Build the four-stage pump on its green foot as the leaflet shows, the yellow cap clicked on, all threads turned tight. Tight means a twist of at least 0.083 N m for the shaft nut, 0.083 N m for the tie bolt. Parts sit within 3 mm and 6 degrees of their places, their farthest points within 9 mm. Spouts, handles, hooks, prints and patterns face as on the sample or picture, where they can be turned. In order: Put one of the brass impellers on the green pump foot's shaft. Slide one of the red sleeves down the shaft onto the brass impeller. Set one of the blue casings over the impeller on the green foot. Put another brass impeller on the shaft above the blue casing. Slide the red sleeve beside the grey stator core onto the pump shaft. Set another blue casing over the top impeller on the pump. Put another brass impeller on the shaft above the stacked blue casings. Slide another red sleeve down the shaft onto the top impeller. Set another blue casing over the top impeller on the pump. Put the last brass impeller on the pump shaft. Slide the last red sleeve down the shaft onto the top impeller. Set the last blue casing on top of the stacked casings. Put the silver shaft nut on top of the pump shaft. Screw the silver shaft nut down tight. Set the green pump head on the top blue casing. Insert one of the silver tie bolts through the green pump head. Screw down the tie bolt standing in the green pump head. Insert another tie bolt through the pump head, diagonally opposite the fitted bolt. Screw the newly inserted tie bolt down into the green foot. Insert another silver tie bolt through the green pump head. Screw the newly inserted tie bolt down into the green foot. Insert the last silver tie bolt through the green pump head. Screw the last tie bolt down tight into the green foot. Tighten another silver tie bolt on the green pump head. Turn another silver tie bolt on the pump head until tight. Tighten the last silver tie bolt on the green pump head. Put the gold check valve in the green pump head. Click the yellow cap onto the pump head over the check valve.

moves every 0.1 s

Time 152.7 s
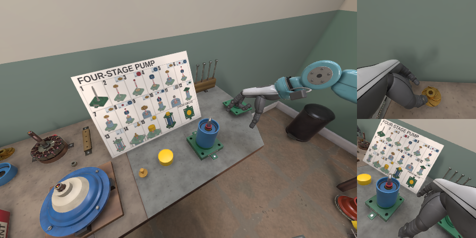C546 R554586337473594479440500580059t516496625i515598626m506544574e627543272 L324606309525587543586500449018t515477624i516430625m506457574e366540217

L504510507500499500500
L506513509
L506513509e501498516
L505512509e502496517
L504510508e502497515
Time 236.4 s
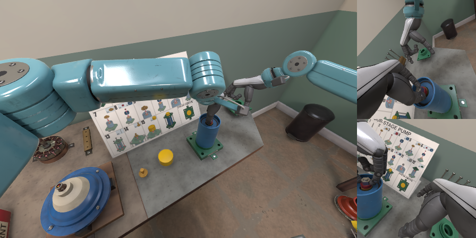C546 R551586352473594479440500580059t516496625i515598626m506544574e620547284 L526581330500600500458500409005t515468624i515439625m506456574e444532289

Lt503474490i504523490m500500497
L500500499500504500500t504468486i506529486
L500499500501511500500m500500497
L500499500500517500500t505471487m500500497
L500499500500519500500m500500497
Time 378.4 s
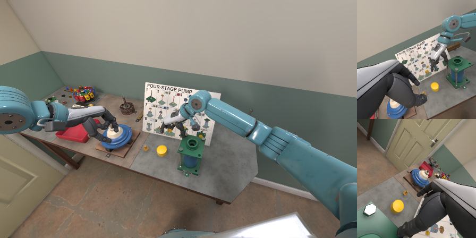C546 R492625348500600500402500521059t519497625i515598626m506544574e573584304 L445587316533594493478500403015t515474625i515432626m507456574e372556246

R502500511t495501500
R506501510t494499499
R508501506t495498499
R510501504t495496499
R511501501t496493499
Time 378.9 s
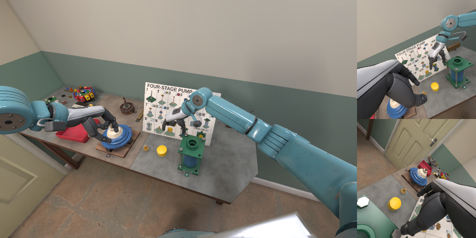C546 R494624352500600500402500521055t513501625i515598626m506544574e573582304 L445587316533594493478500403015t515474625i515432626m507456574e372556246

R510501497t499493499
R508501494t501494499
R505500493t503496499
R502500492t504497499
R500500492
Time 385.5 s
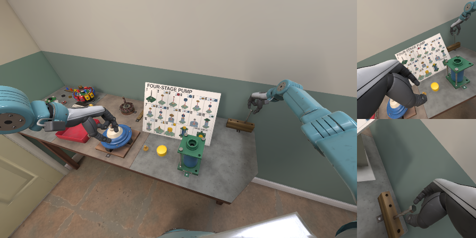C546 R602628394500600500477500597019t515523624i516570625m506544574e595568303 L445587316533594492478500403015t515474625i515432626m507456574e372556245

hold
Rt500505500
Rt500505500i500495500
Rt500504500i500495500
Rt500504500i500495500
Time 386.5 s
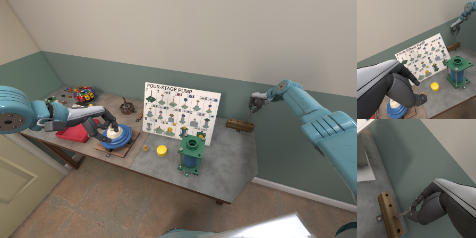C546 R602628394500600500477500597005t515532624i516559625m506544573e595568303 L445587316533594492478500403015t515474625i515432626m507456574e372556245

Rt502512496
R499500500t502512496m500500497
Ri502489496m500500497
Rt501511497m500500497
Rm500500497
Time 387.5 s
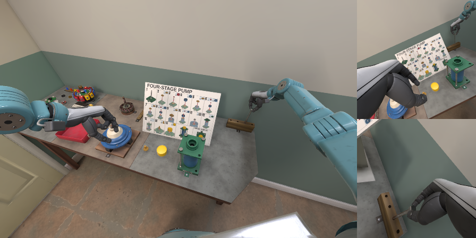C546 R602626394500600500476500597004t515532624i516559625m506544566e596568302 L445587316533594492478500403015t515474625i515432626m507456574e372556245

R500476499
R500471499
R498469498500499501500
R496470496500497500500
R493472494500496500500
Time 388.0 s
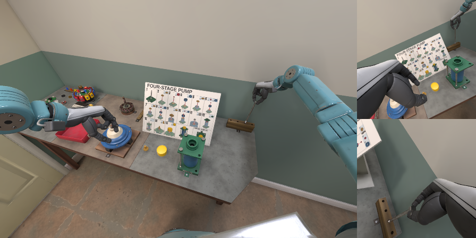C546 R601611393501600500474500597004t515532624i516559625m507544563e602565300 L445587316533594492478500403015t515474625i515432626m507456574e372556245

R489476491500493500500e513493491
R486479487500491500500
R481483482500488501500
R477486479500485501500
R474487477500483500500
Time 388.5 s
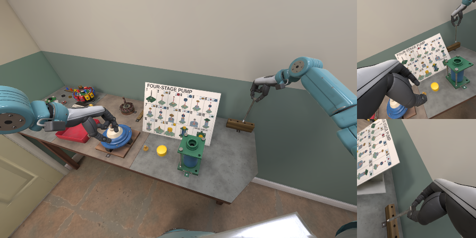C546 R591601385500600501455499589004t515532624i516559625m507544563e609563294 L445587316533594492478500403015t515474625i515432626m507456574e372556245

R473488476500482500500
R471489475499482501500
R470489474499481501500
R470489474500481500500
R471490474500481500500
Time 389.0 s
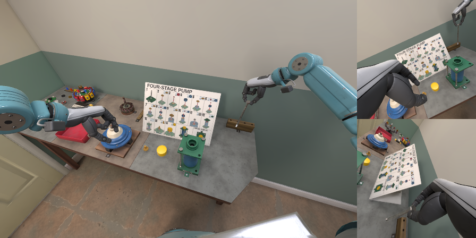C546 R576596371501600501428500569004t515532624i516559625m507544563e614563289 L445587316533594492478500403015t515474625i515432626m507456574e372556245

R471490474499481500500
R470489474499481501500
R470489474500481501500t502512497i501490497m500501499
R470489474500481500500
R470489474499481500500
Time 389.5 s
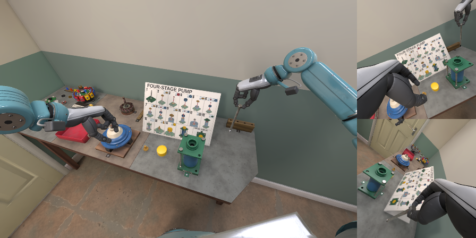C546 R561590357501600501409500540004t516533624i516559625m507545563e614563289 L445587316533594492478500403015t515474625i515432626m507456574e372556245

R470489474499481500500
R471489474500481500500
R470489474500480501500
R470490474499481501500
R471490474499481500500e490500511
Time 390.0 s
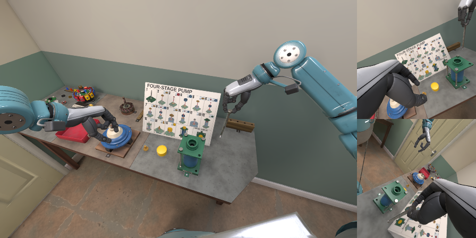C546 R545585343500600501400500506004t516533624i516560626m507545563e610564293 L445587316533594492478500403015t515474625i515432626m507456574e372556245

R471490474500481500500
R471490474500481500500
R472492475500482500500
R473493477499483500500
R475495479499484500500
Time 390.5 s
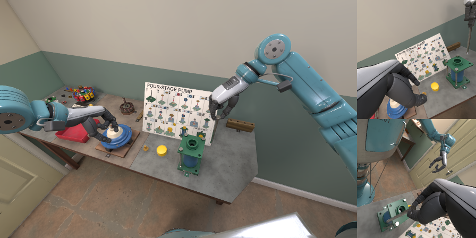C546 R531580330500600501404501474004t516533624i516560626m507545563e603565299 L445586316533594492478500403015t515474625i515432626m507456574e372556245

R477497480500486500500
R481499483500488500500
R484500486499490501500
R488501489499492501500
R491502492500494500500
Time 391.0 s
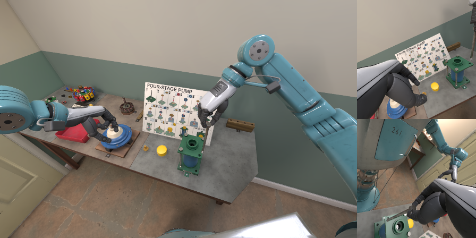C546 R522580322500600500410500456004t516533624i516560626m507545563e595567304 L445587316533594492478500403015t515474625i515432626m507456574e372556245

R494503495500496500500
R496504497500498500500
R498506498t500511497i502488496
R500506499
R500504500
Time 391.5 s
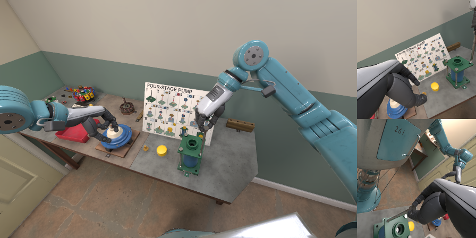C546 R521583321500600501412500453004t516533624i516559626m507545563e594568304 L445587316533594492478500403015t515474625i515432626m507456574e372556245

hold
R500500500
hold
hold
R500500500
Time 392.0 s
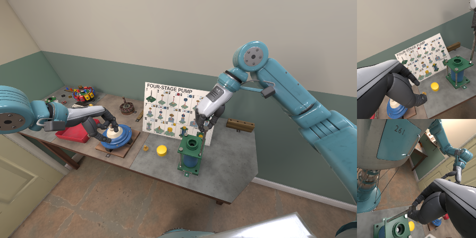C546 R521583321500600501412500453004t516533624i516559626m507545563e594569304 L445587316533594492478500403015t515474625i515432626m507456574e372556245

R499501500
R499502500
hold
hold
R499500500
hold
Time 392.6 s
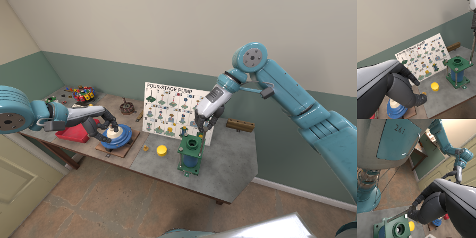C546 R520584321500600501412500453004t516533624i516559626m507545562e594569304 L445586316533594492478500403015t515474625i515432626m507456574e372556245

hold
hold
hold
hold
hold
R499500500
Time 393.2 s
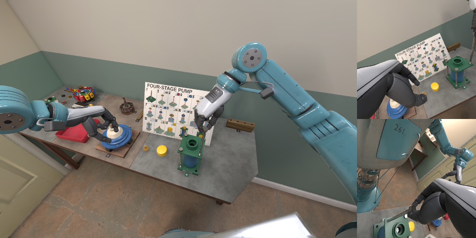C546 R520584321500600501412500453004t516533624i516559626m507545562e594569304 L445587316533594492478500403015t515474625i515432626m507456574e372556245

hold
hold
hold
R500500500
R500501500
R500503500
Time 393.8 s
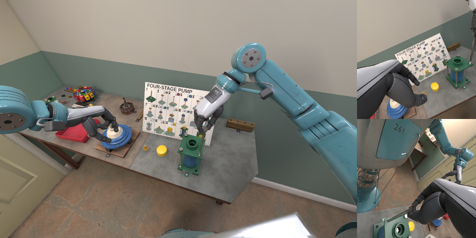C546 R520584321500600501412500453004t516533624i516559626m507545563e594569304 L445587316533594492478500403015t515474625i515432626m507456574e372556245

R500504500
hold
R500501500
hold
hold
hold
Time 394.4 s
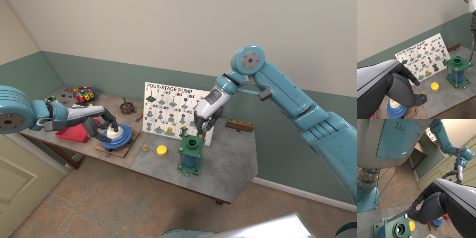C546 R520585321500600501412500453004t516533624i516559626m507545562e594570303 L445587316533594492478500403015t515474625i515432626m507456574e372556245

R500506500
R500513500
R500521500
R500526501
R500531501
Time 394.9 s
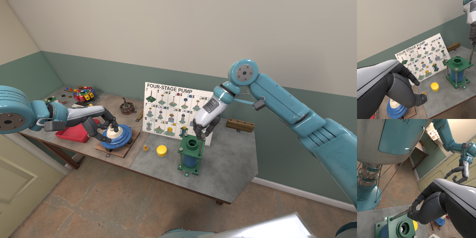C546 R520595321500600500412500453004t516533624i516559626m507545562e595573301 L445586316533594492478500403015t515474625i515432626m507456574e372556245

R501533501
R501534500
R500533500500500501500
R500532500
R500530500
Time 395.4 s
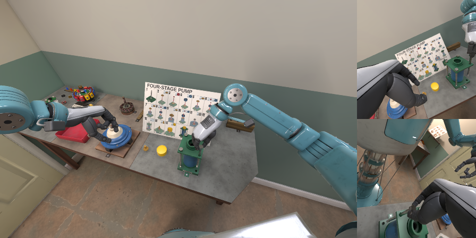C546 R520613321499600500412499453004t516533624i516559626m507545562e596580296 L445586316533594492478500403015t515474625i515432626m507456574e372556245

R500526500
R500522500
R500516501
R501512500
R500506500
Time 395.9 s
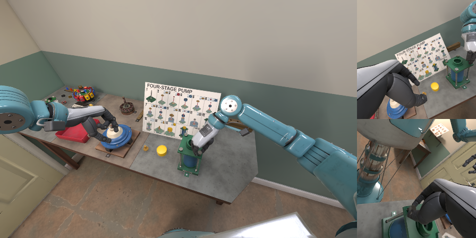C546 R520622321499600500412499453004t516533624i516559626m507545562e596583293 L445587316533594492478500403015t515474625i515432626m507456574e372556245

R500502500
hold
hold
hold
R500500500499500500500
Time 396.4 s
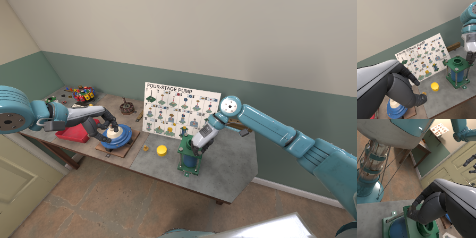C546 R520622321499600500412499453004t515533624i516559626m507545562e596583293 L445587316533594492478500403015t515474625i515432626m507456574e372556245

hold
hold
R500500499
hold
hold
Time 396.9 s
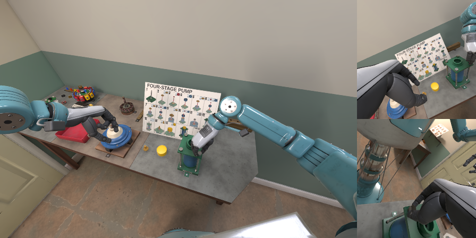C546 R520622321499600500412499453004t515533624i516559626m507545562e596584293 L445586316533594492478500403015t515474625i515432626m507456574e372556245

hold
hold
R501500500
R501500500500500499500
hold
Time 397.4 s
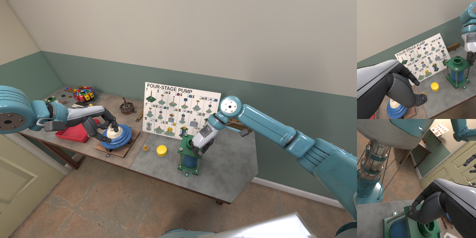C546 R521622321500600500412500453004t515533624i516559626m507545562e596583293 L445586316533594492478500403015t515474625i515432626m507456574e372556245

hold
hold
hold
hold
R499499501499500500500
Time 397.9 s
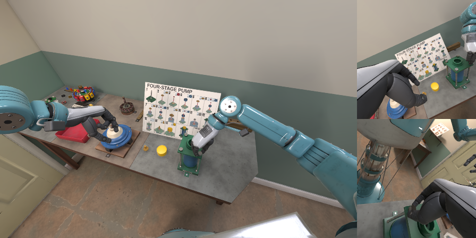C546 R521622321500600499412500453004t515533624i516559626m507545562e596583293 L445587316533594492478500403015t515474625i515432626m507456574e372556245

hold
hold
hold
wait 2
R499501500
R500502500
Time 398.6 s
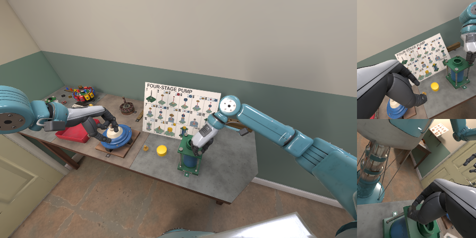C546 R520622321500600499412499453004t515533624i516559626m507545562e595584293 L445587316533594492478500403015t515474625i515432626m507456574e372556245

R500504500
R500504500
R500504500
R499504500
R500500500
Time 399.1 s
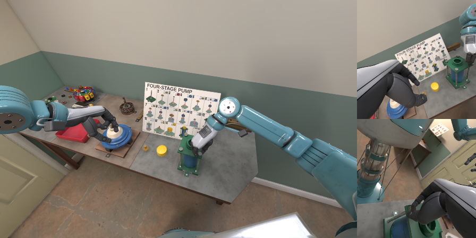C546 R520624321500600499412499453004t516533625i516559625m507545562e595584293 L445586316533594493478500403015t515474625i515432626m507456574e372556246

R500499500
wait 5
R500501500
R500503500
R500504500
R500500500
hold
